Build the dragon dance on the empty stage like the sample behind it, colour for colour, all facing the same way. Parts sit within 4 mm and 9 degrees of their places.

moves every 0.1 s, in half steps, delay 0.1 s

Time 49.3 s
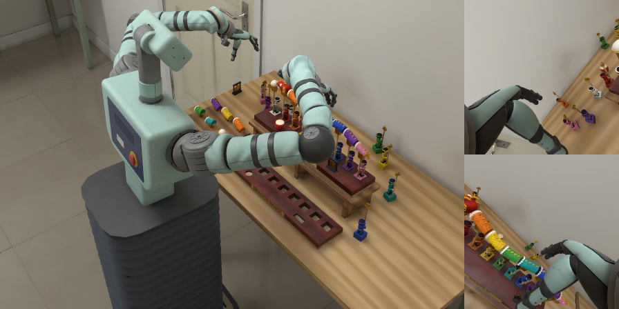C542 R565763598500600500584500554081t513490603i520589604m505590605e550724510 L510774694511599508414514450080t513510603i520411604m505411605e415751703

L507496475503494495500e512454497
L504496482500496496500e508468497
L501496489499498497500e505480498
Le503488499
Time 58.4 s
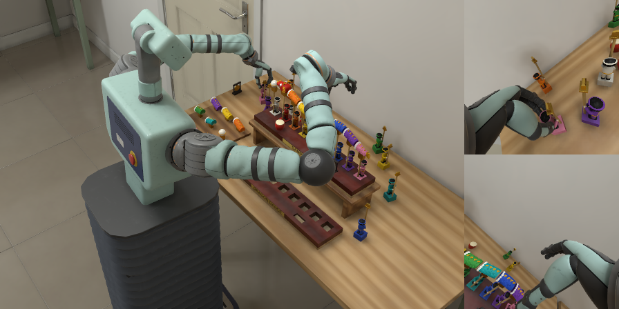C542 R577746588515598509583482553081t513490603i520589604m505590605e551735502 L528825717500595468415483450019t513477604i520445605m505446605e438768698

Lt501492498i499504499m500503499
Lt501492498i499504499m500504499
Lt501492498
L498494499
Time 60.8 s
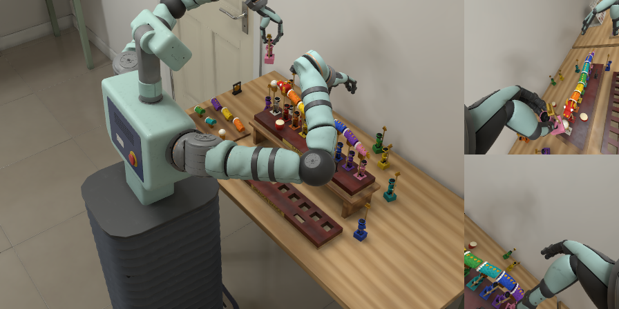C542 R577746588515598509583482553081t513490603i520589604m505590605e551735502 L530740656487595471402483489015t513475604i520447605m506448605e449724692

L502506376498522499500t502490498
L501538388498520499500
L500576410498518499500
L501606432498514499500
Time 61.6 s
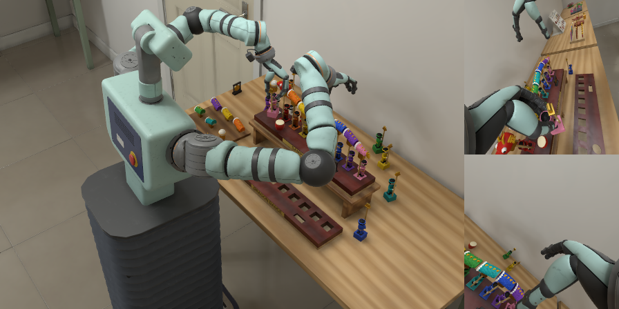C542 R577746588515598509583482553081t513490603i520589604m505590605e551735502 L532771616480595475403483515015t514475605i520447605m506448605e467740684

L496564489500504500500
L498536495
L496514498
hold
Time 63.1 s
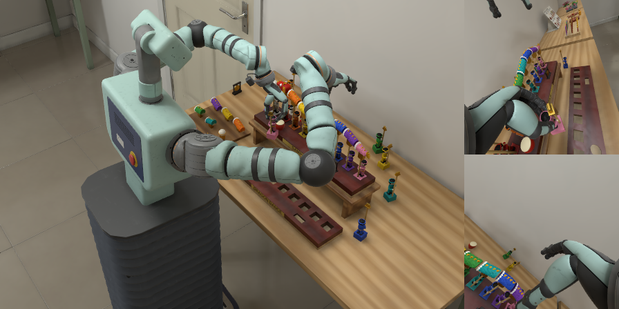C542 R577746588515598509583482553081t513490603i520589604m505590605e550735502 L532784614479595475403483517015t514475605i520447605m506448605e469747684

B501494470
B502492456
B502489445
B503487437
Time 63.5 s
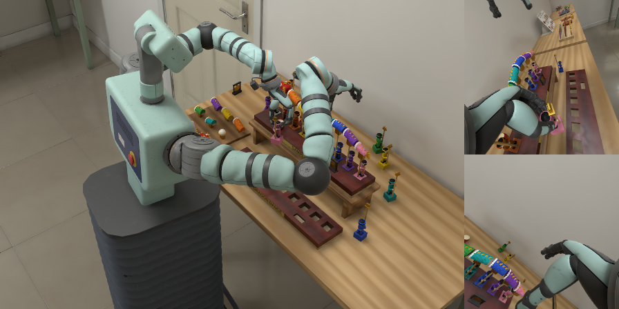C542 R580746571516598508588482544081t513490603i520589604m505590605e543735485 L537784602477595477405483528015t514475605i520447605m506448605e485747676

B503487432
B502487432
B502487436
R492494503500500500500 B502489443
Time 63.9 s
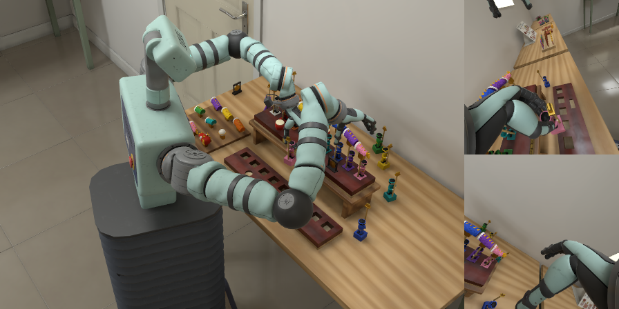C542 R581746537517598504595482525081t513490603i520589604m505590605e527735461 L546784575472595483413483546015t514475605i520447605m506448605e510747660

B502491454
R497496505 B502494469
B501497484
hold
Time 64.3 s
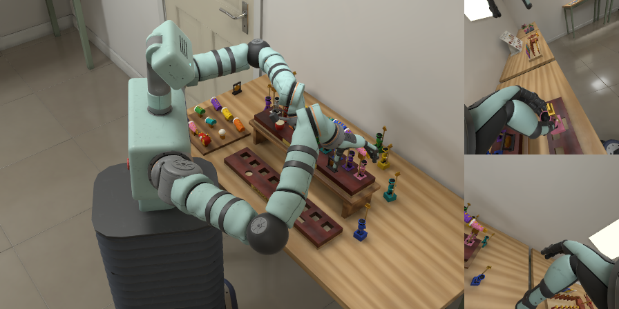C542 R578746516517598503598482513081t513490603i520589604m505590605e518735451 L548784559471595487420483557015t514475605i520447605m506448605e521747650

hold
hold
hold
hold
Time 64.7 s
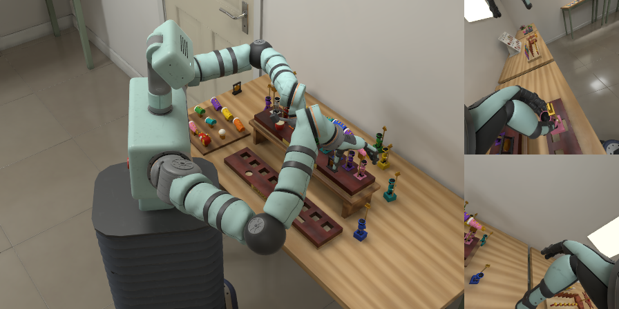C542 R578746517517598502598483513081t513490603i520589604m505590605e517735450 L548784560471595486420483557015t514475605i520447605m506448605e521747650

hold
hold
Lt500490497i499504499
hold
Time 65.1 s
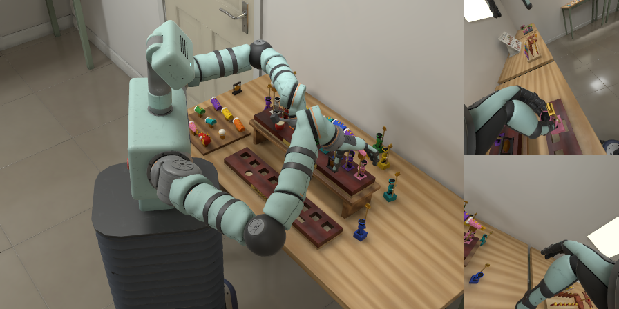C542 R578746517517598502598483513081t513490603i520589604m505590605e517735450 L548784559471595487420483557015t514475605i520447605m506448605e521747650

hold
L504498495
L517498488
L535516477500502500500
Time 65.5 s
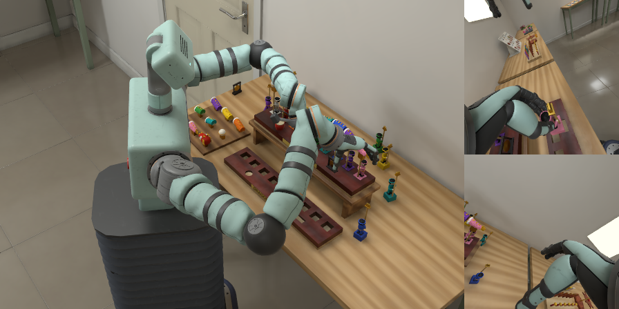C542 R578746517517598502598483513081t513490603i520589604m505590605e518735451 L549784559471595487420483557015t513475604i520447605m506448605e521747648

L555546466
L566568458500502500500
L570582453
L560584460498500499500
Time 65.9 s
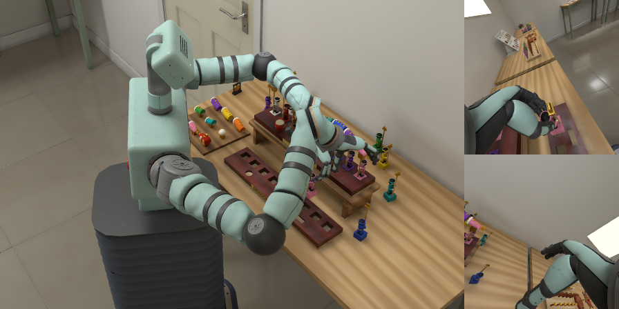C542 R578746517517598502598483513081t513490603i520589604m505590605e518735451 L562796550469594488421482559015t513475604i520447605m506448605e525757634

L547578471498500499500
L528562482
L512540492499500497500
L503520497
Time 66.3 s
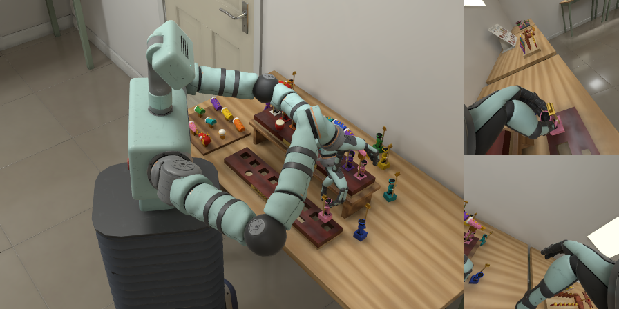C542 R578746517517598502598483513081t513490603i520589604m505590605e518735451 L571812544468594487421482559015t513475604i520447605m506448605e524765625

L500506500
hold
hold
hold
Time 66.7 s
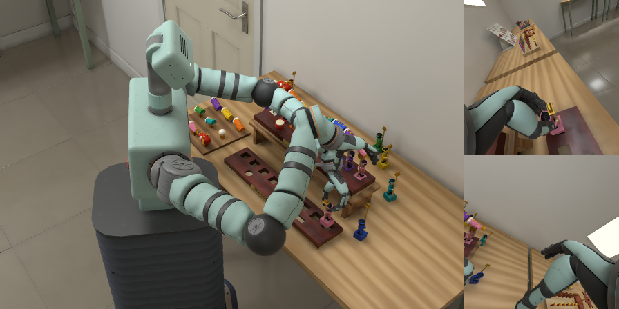C542 R578746517517598502598483513081t513490603i520589604m505590605e518735451 L572814544469594487421482559015t513475604i520447605m506448605e524766624

hold
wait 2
L501498503501500503500
L505502503500500509500
L505502503499500513500
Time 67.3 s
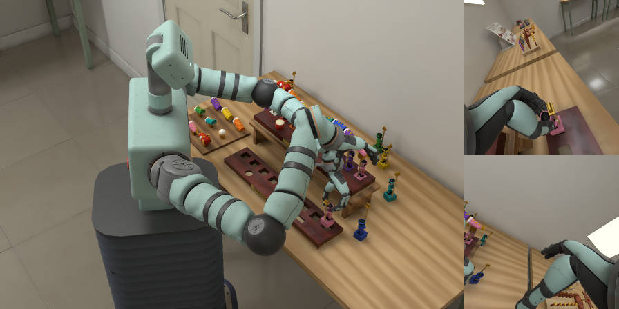C542 R578746517517598502598483513081t513490603i520589604m505590605e518735451 L573814544466593487422480559015t513475604i520447605m506448605e524766622

L507504503499498513500
L508504502499498513500
L507502503500498513500
L507504503501500512500
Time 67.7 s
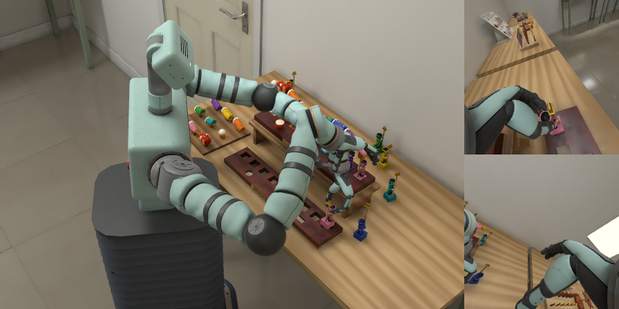C542 R578746517517598502598483513081t513490603i520589604m505590605e518735451 L575816544457589486424472558015t513475604i520447605m506448605e524766617

L507504503499500511500
L503502503498500504500
L499502502500500496500
L497502503500498491500
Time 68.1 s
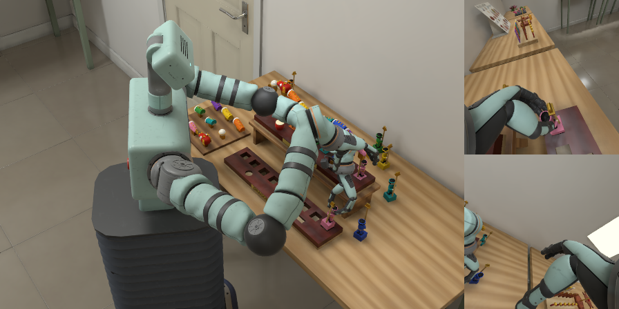C542 R578746517517598502598483513081t513490603i520589604m505590605e518735451 L576817544454588486425469559015t513475604i520447605m506448605e524767613

L494500504498500490500m499506497
L492502503498500490500
L490504502500500491500
L490504502500500491500
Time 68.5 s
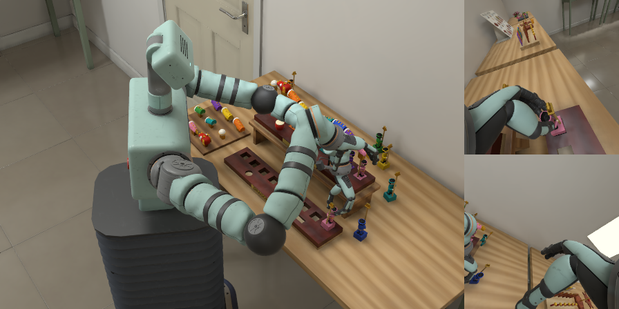C542 R578746517517598502598483513081t513490603i520589604m505590605e518735451 L575818544460591486423475559015t513475604i520447605m505448605e524768618

L489504504500500491500
L489504504499500493500
L492506503500500496500
L495508502
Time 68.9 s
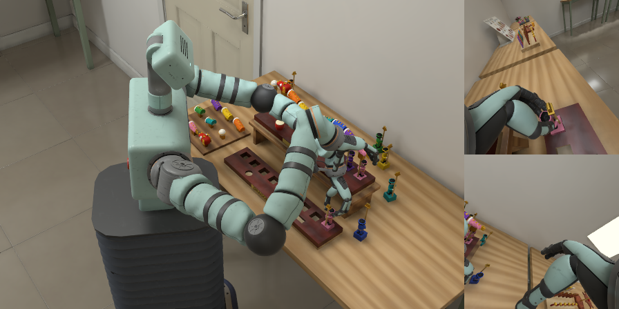C542 R578746517517598502598483513081t513490603i520589604m505590605e518735451 L574820544465593486422479559015t513475604i520447605m505448605e523770621

L497508501
L497506503
L497500503
hold
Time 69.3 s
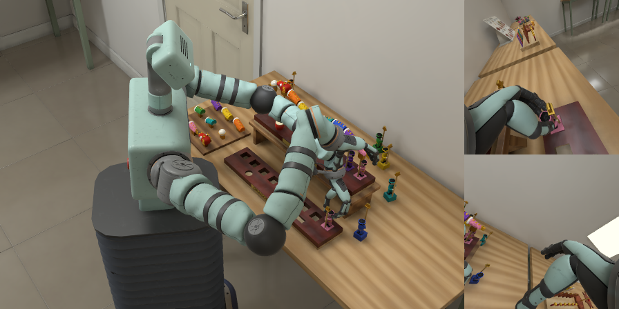C542 R578746517517598502598483513081t513490603i520589604m505590605e518735451 L574822544465593486422479559015t513475604i520447605m505448604e523771621

hold
L497498501t500492497i499504499m500504498
Lt500497499i500501499m500502499
L497498503t500501500i500499500m500499500
Lt500501500
Lt500502500i500498500m500498500
L499494502t500502500i500497500m500497500
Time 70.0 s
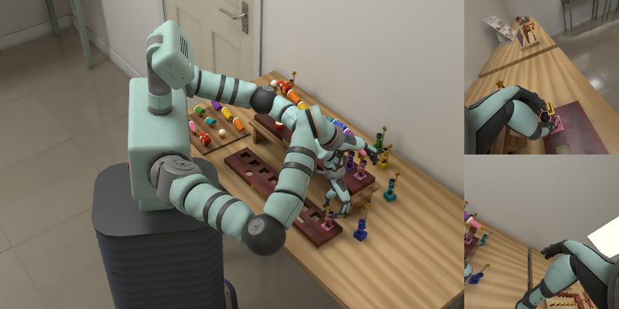C542 R578746517517598502598483513081t513490603i520589604m505590605e518735451 L574823544465593486422479559018t513477604i520446605m505447605e523771621

L505482504t500505500i500495500m500494500
L510464507t500510500i500490500m500489500
L520436514501502498500t500514500i500486500m500485500
L529408522t500512500i500488500m500487500
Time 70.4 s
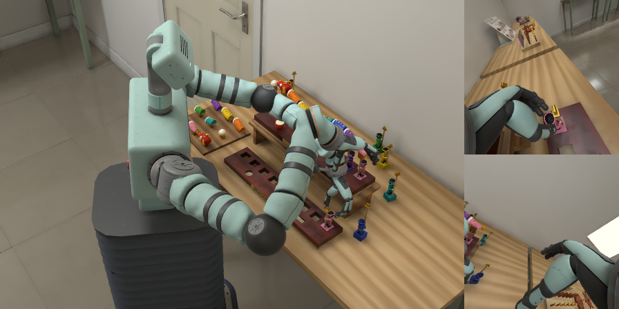C542 R578746517517598502598483513081t513490603i520589604m505590605e518735451 L576817545465593486422479559033t513484604i520438605m505438605e524767621

L537390530502504496500i500492500
L541382535501504494500
L542380542502504492500
L540382552503506493500
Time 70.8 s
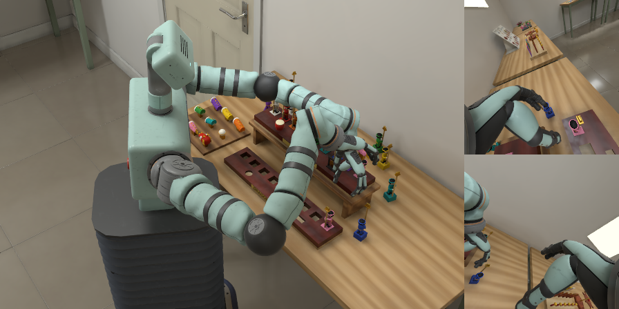C542 R578746517517598502598483513081t513490603i520589604m505590605e518735451 L585793552468594488423482561053t513493604i520428605m505428605e526753620

L539388564503506493500
L535400578503506493500
L526426596502506490500m501500501
L516452613502508490500e497474554
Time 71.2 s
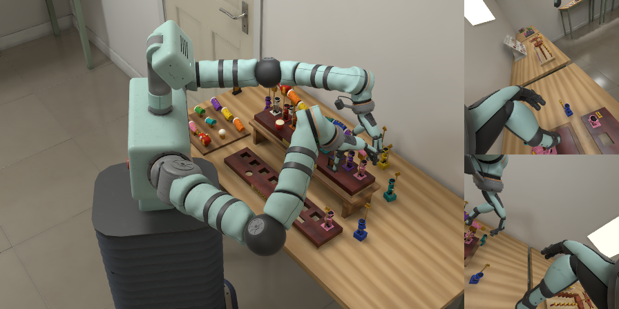C542 R578746517517598502598483513081t513490603i520589604m505590605e518735451 L595770567473596491425485564053t513494604i520428605m505428605e526741622

L506480626502508490500
L497502631502506490500
L490512632502508490500
L487512633504510491500
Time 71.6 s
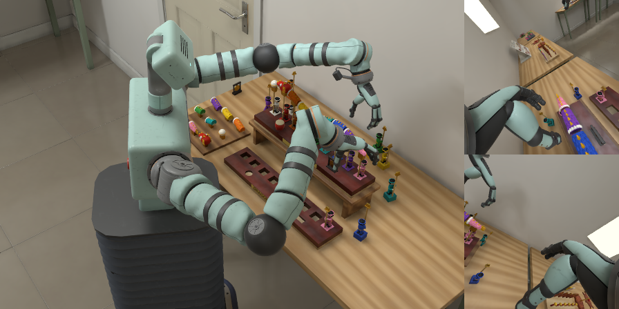C542 R578746517517598502598483513081t513490603i520589604m505590605e517735450 L596768595480598494427490568054t513494604i520428605m506428606e523743643

L483512631504510491500
L480516629503510488500
L477528626501510487500
L476544619502510490500
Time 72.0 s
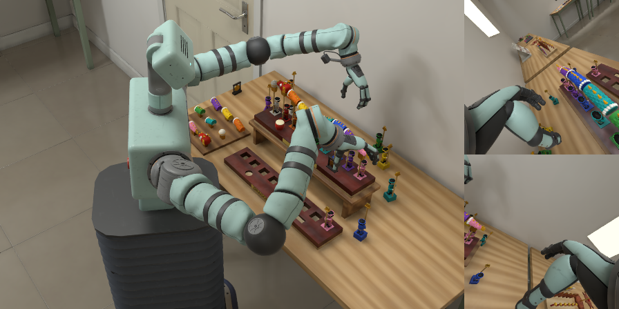C542 R578746517517598502598483513081t513490603i520589604m505590605e517735450 L593772625489599497432494573054t513494604i520428605m506428606e515749662

L477570602502508490500
L477592584502508492500
L477606569501506494500e468554531
L480614557503504495500
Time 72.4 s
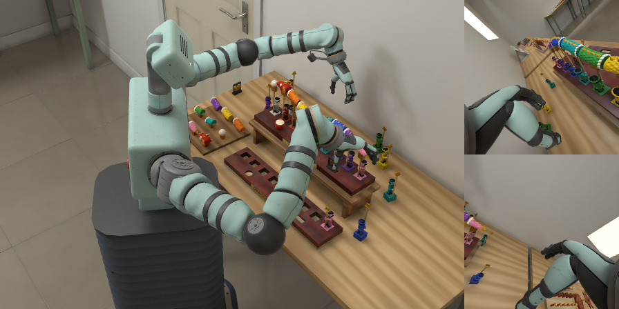C542 R578746517517598502598483513081t513490603i520589604m505590605e517735450 L589790646496600499437498578054t513494604i520428605m506428606e505761672

L482616549502504496500
L482616540502504496500
L484604530502502496500
L487586523501502498500
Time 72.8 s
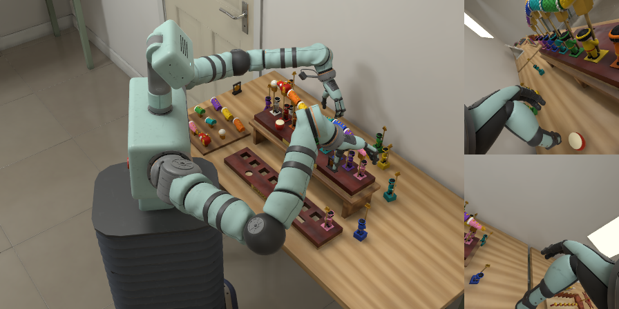C542 R578746517517598502598483513081t513490603i520589604m505590605e517735450 L585816657499600500439500579053t513494604i520428605m506428606e500774673

L491558516
L492536507501500498500
L495514502
hold
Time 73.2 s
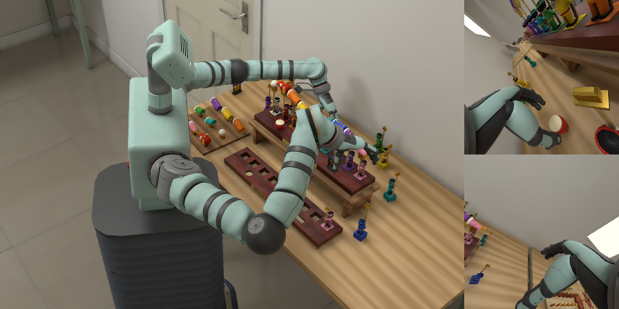C542 R578746517517598502598483513081t513490603i520589604m505590605e517735450 L584829660500600500440500580053t513494604i520428605m506428606e500778671

hold
hold
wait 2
L499496497
hold
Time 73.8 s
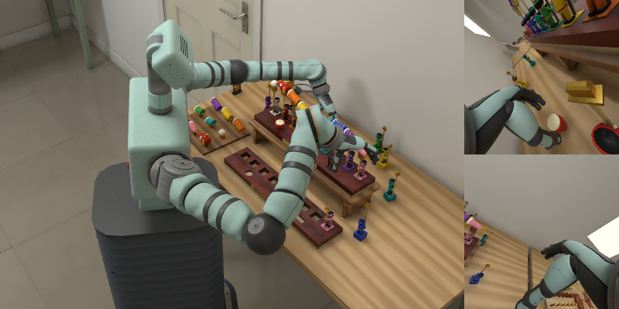C542 R578746517517598502598483513081t513490603i520589604m505590605e517735450 L584829660500600500440500580053t513494604i520428605m506428606e500778671

L496496498
hold
hold
L499518502t500494500i500506500m500506500
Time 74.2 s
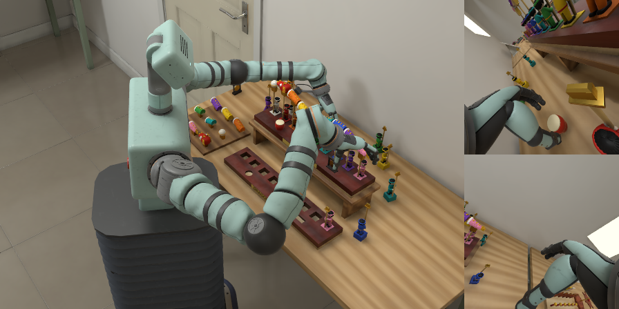C542 R578746517517598502598483513081t513490603i520589604m505590605e517735450 L584829660500600500440500580053t513494604i520428605m506428606e500778671

L499540502t500488500i500512500m500511500
L500542500t499488500i500512500m500512500
L498530499t500497500i499501500m500501499
L497514501t500494499i499502500m499503499
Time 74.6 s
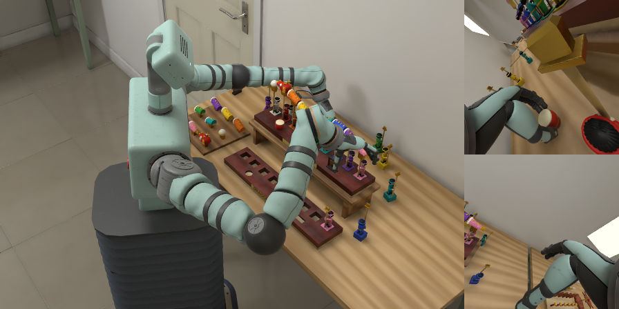C542 R578746517517598502598483513081t513490603i520589604m505590605e518735451 L584837660500600500440500580032t513483604i520438605m506438605e502781667

Lt500498500i500503500m500503500
Lt500497500
L496496498t500499500i500501500m500501500
Lt500494499i500501500m500501499
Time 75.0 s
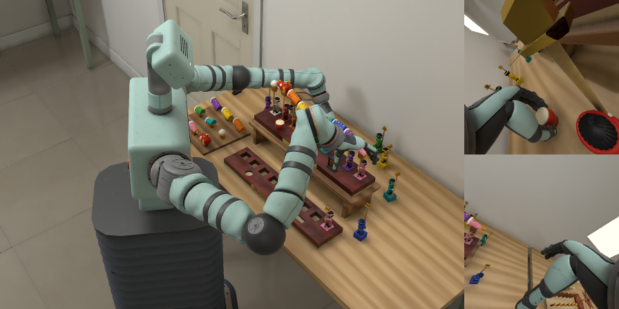C542 R578746517517598502598483513081t513490603i520589604m505590605e517735450 L584838660500600500440500580030t513482604i520440605m506440606e502781667

Lt501490498i499503499m499503498
hold
L498494499t501490498i499506499m500506499
L496482498
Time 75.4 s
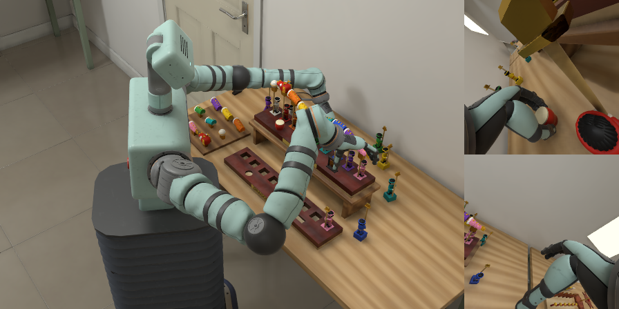C542 R578746517517598502598483513081t513490603i520589604m505590605e517735450 L584838660500600500440500580027t513480604i520440605m505440605e502781667

L494464499
L490436498i500505499
L484410497
L477392494e478454543
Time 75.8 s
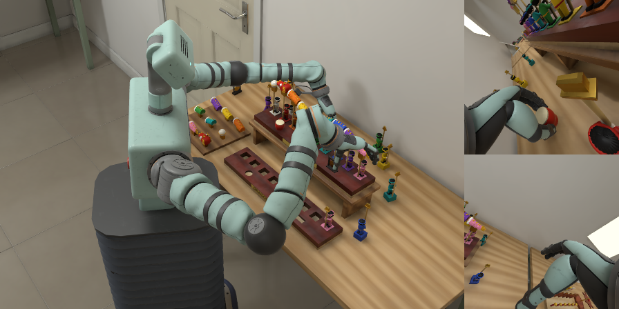C542 R578746517517598502598483513081t513490603i520589604m505590605e517735450 L583825660500600500440500580027t513480604i520441605m506440605e498777673

L471382491
L468378492
L468382492
L473396492
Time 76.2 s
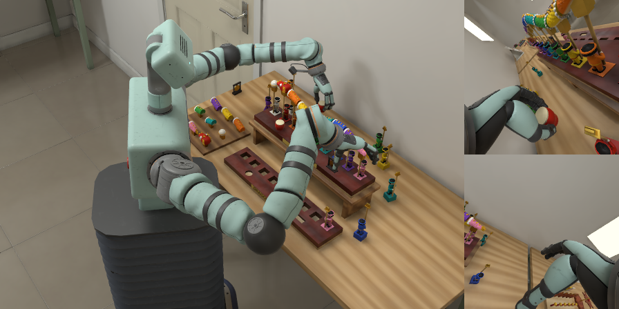C542 R578746517517598502598483513081t513490603i520589604m505590605e517735450 L576800658501600501439500580027t513480604i520441605m506440605e492765682

L477414494
L480442495
L485470495
L491486496
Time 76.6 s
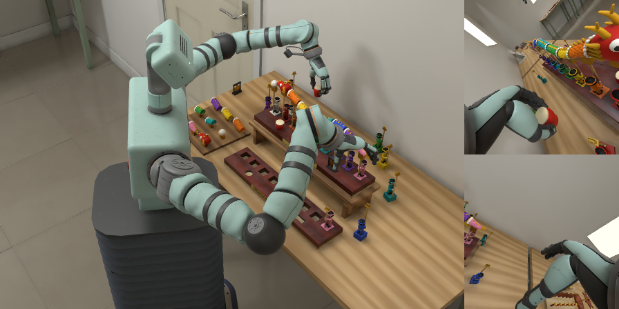C542 R578746517517598502598483513081t513490603i520589604m505590605e517735450 L572787657500600500439500580027t513480604i520441605m506440605e490759685

hold
hold
hold
B500500501
B500499506
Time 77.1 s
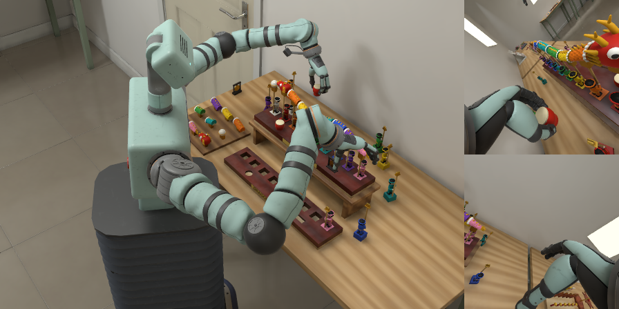C542 R578746517517598502598483513081t513490603i520589604m505590605e518735451 L572787657500600500439500580027t513480604i520441605m506440605e489759685

B500498513
B500498520
B499497526
L497498501 B499496533
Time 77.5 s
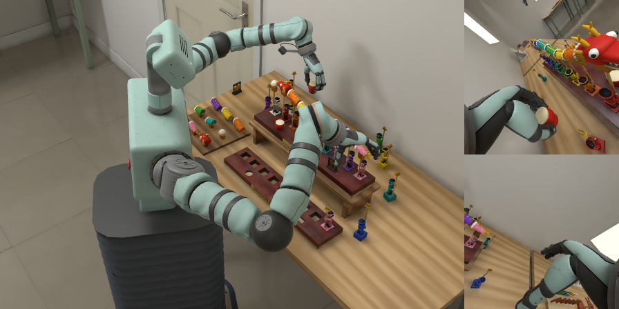C542 R580746524517598503597483519081t513490603i520589604m505590605e524735454 L566787663500600500435500576027t513480604i520441605m506440605e482759686

B499495539
L496496498 B500494545
B500494550
B499493555
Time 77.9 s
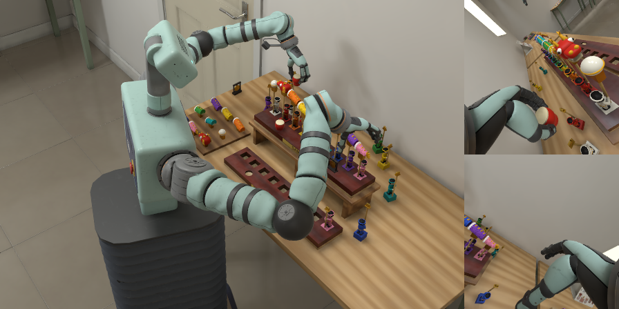C542 R584746540517598506593483532081t513490603i520589604m505590605e538735463 L551787676500600500425500566027t513480604i520441605m506440605e465759688

B499492560
B499492565
B499492569
B499491572
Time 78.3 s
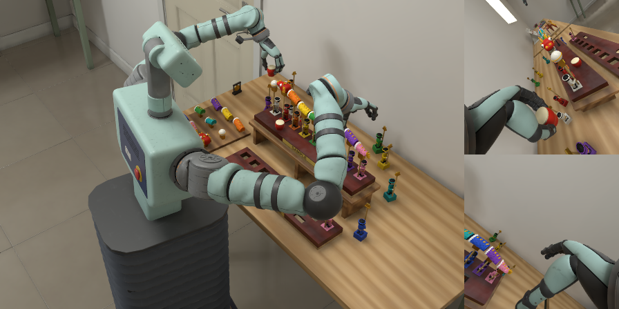C542 R586746565515598509585483550081t513490603i520589604m505590605e556735480 L526787691500600500413500550027t513480604i520441605m506440605e439759686

B499491575
B499490578
B499490580
B499490581
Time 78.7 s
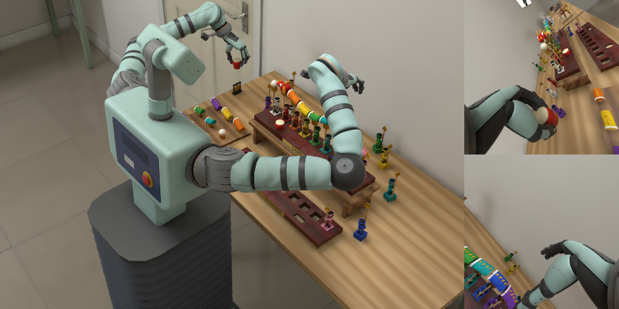C542 R581746594513598512571483568081t513490603i520589604m505590605e572735504 L493787703500600500404500528027t513480604i520441605m506440605e410759676

B500490582
B500490582
B499490582
B499490581
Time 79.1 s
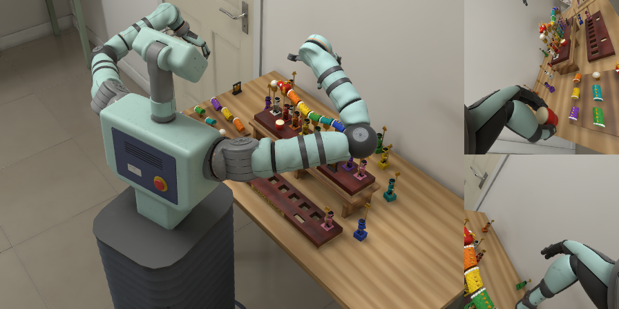C542 R569746623509598515551483584081t513490603i520589604m505590605e583735534 L456787706500600500400500503027t513480604i520441605m506440605e382759659

B499490579
B499490577
B499491575
B499491572
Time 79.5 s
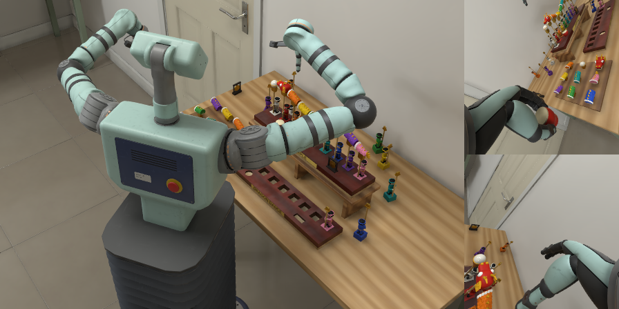C542 R550746646505598517529483594081t513490603i520589604m505590605e586735564 L421787699500600500402500478027t513480604i520441605m506440605e361759636

B499491569
B499492565
B499493560
B500493555
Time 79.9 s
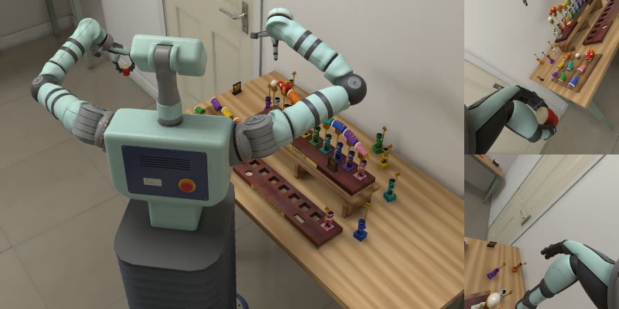C542 R531746662502598517509483598081t513490603i520589604m505590605e583735588 L394787688500600500409500459027t513480604i520441605m506440605e348759614

B500494550
B499495545
B499495539
B500495533
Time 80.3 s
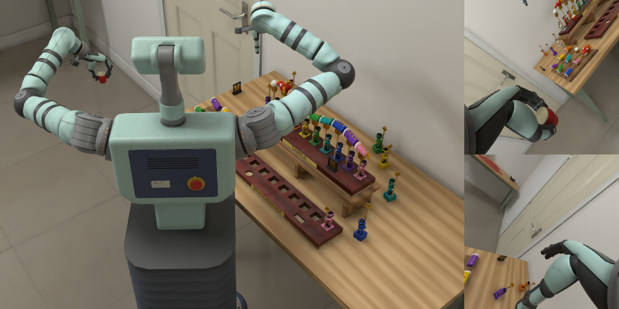C542 R516746671499598517495483598081t513490603i520589604m505590605e577735605 L376787677500600500416500446027t513480604i520441605m506440605e341759597

B500497527
B499498520
B499498513
B500499507
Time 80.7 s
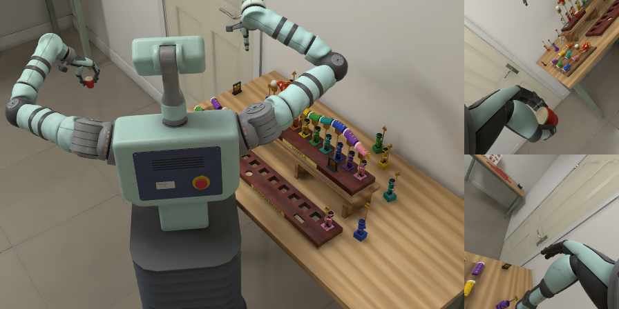C542 R509746674498598517489483598081t513490603i520589604m505590605e574735612 L369787671500600500419500441027t513480604i520441605m506440605e339759588

hold
hold
hold
hold
